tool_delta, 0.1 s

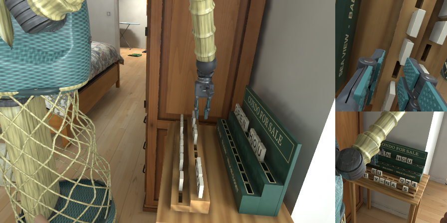R 180 423 966, 2 100 -1, -100 2 6, 30. Base. Camera 581, 2 40 92, 100 -6 0

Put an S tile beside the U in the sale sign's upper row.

R455530507498500500500 B500500500
